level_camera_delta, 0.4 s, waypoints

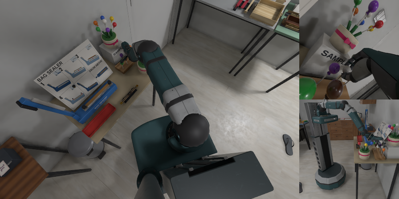R -196 822 811, -19 88 44, -35 -48 80, 23, tips 16 29 125, 22 69 127, 3 66 127. Camera 938, 0 91 42, 100 0 0

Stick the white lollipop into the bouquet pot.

R512452491500501500485t500506499i500498499m500497499
